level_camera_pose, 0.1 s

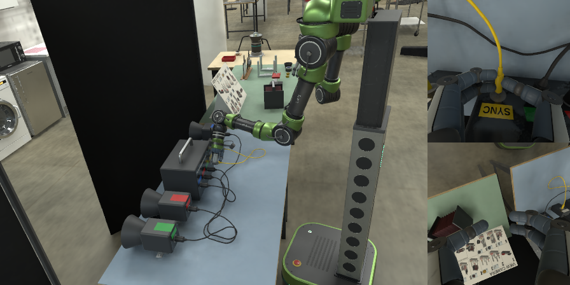R 427 694 1947, -34 93 -11, -39 -25 -89, 32, tips 0 -25 129, 12 24 130, -12 24 130. L -73 925 1424, -10 99 8, -27 5 -96, 6, tips 0 12 128, 12 -11 130, -12 -10 130. Base. Camera 983, -5 49 87, 99 10 0
R607674737466593489461475411032t500500500i500500500m500500500 L482731606490599508473505404006t500500500i500500500m500500500 B500500500

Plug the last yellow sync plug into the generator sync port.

Rm500500499 L480731606490599508473505404000t500490494i500511493m500510494
